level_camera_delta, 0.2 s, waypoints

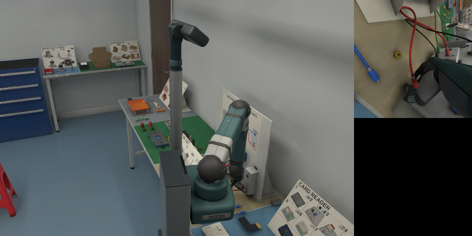R 377 1153 1396, 58 81 -7, -34 32 89, 13, tips 17 27 106, 17 67 108, 6 43 75. Base. Camera 2063, 0 44 90, 100 0 0

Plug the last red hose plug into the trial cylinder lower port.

R499498500500499500494t501504500i501496500m500501499 B500500500
